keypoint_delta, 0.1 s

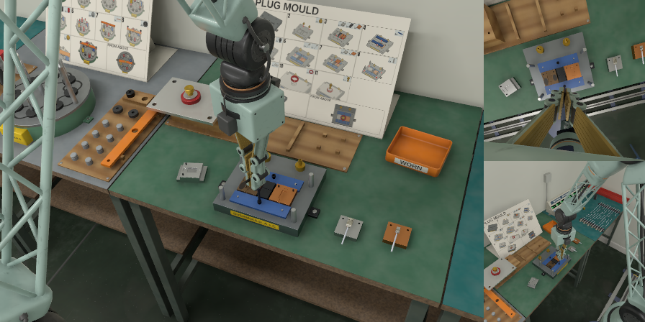R -42 765 693, 0 100 0, 66 0 -75, 3. Base. Camera 1672, -7 72 70, 100 9 0

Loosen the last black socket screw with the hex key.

R500500500503500497497500503 B500500500
